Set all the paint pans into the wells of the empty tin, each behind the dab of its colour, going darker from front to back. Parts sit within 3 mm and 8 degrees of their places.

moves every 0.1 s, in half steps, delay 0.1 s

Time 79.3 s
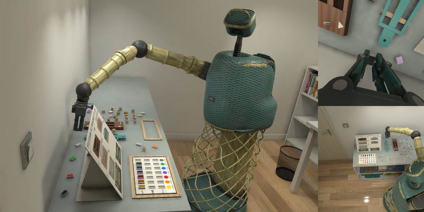C522 R399685592484599499524503403018e476581678

R547436521500502498500e515436541
R560446526e516436546
R570462529e518438546
R574474528502502498500e519444542
R578488517
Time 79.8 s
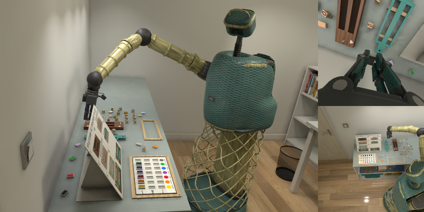C522 R414671599484599499523503403018e480563690

R581496501501502496500
R585500481
R590498464e518472479
R596498453e520472467
R601500452500502498500e523470462
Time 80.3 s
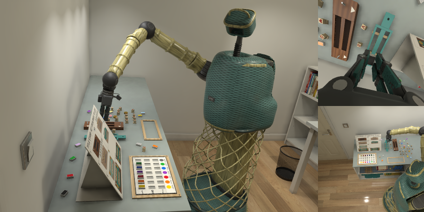C522 R437670595485599500522503402018e485552692

R607500449e527470454
R610500447500502498500e528472450
R610500447500502498500e528474448
R605498449500502498500e530474449
R598498453500502498500e530478451
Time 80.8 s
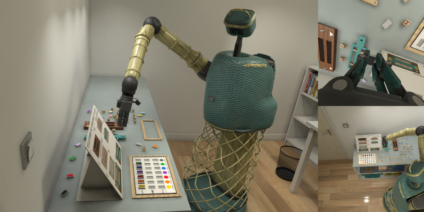C522 R466670582486599500520503402018e493543679

R594500457e529482453
R585500459e527484456
R579500460500502498500e527486456
R569498456e525492454
R561502448e523500451
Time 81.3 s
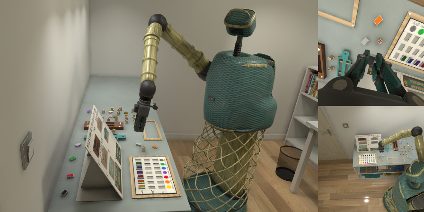C522 R490670570486599501518504402018e502538665

R545506435498502498500e519514443
R531514424e514526436
R523526421e511536431
R520540426500500500500e509544430
R515552442500502500500e506548438
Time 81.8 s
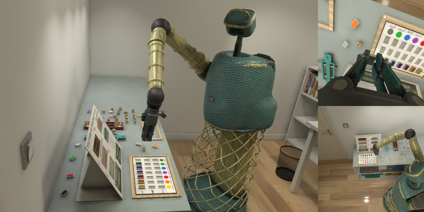C522 R501674551488599502517504402018e507543649

R512562456e504548446
R507562473e502540460
R503554486e499532471
R501542494e497524483
R498532498
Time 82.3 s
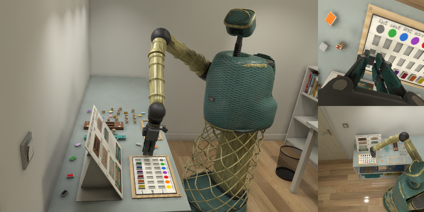C522 R503691542488599502516504401018e508556634

R498522500
R500514500
R502508500
R502506500
hold
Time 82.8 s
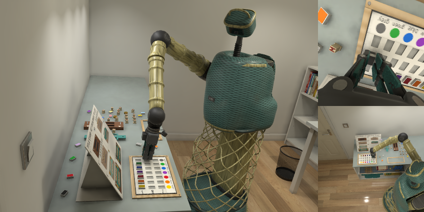C522 R503695542488599501516503401018e508558633

hold
hold
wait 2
R500504502
R499508504500502498500
R502510502
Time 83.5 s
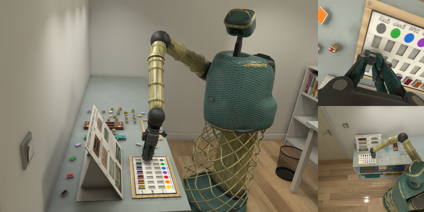C522 R503695542488599502516503401018e508559632

R500510500
R500510500
R500510500
R500510500
hold
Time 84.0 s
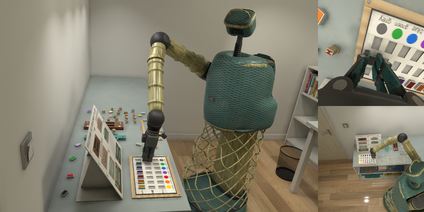C522 R503698543489599502516504401018e507560632

hold
R500506500500500500510
R500506500500500500505
hold
hold
hold
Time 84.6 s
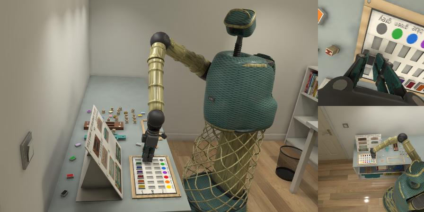C522 R503698543489599501516503401023e507560632

hold
R500496500
R500486500
R500470502e500484512
R497458506500500500511e496478522
